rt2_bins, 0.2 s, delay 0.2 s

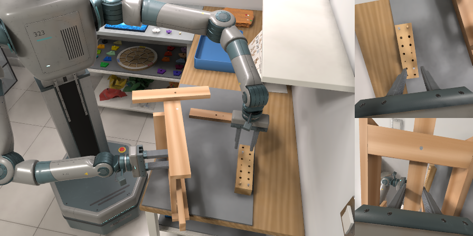R 620 193 949, 45 89 0, 0 0 -100, 50. L 676 466 893, 0 0 -100, -70 -71 0, 48. Base. Camera 1185 -159 1818, -60 37 -71, 54 84 -1

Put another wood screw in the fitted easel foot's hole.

0 128 128 128 128 128 128 176 128 128 121 128 128 128 226 128 128 128
